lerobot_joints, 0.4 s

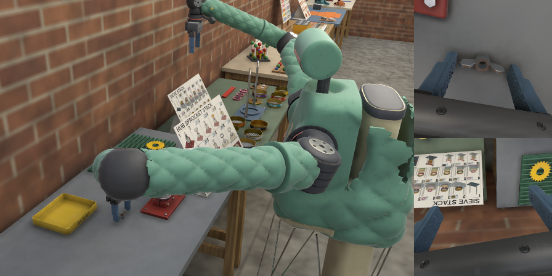R joints 142 78 -116 104 -73 112 -153, 609 -591 1260, 0 0 -100, 0 100 0, 110. L joints 107 41 -124 115 92 -65 59, 687 168 844, 0 1 -100, 17 99 0, 65. Torso joints 618. Base. Camera 188 1299 1738, 16 -88 -44, -98 -20 4
{"right_j1.pos": 142.5, "right_j2.pos": 77.6, "right_j3.pos": -115.9, "right_j4.pos": 103.8, "right_j5.pos": -73.4, "right_j6.pos": 112.0, "right_j7.pos": -153.1, "right_grip.pos": 100, "left_j1.pos": 106.9, "left_j2.pos": 41.5, "left_j3.pos": -123.9, "left_j4.pos": 114.8, "left_j5.pos": 92.2, "left_j6.pos": -64.5, "left_j7.pos": 59.2, "left_grip.pos": 59, "t1.pos": 618.3, "forward.pos": 0.0, "left.pos": 0.0, "turn_left.pos": 0.0}

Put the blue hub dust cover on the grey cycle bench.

{"right_j1.pos": 142.5, "right_j2.pos": 77.6, "right_j3.pos": -115.8, "right_j4.pos": 103.7, "right_j5.pos": -73.4, "right_j6.pos": 112.0, "right_j7.pos": -153.2, "right_grip.pos": 100, "left_j1.pos": 110.9, "left_j2.pos": 40.4, "left_j3.pos": -121.7, "left_j4.pos": 116.3, "left_j5.pos": 96.9, "left_j6.pos": -67.1, "left_j7.pos": 60.3, "left_grip.pos": 52, "t1.pos": 617.7, "forward.pos": 0.0, "left.pos": 0.0, "turn_left.pos": 0.0}
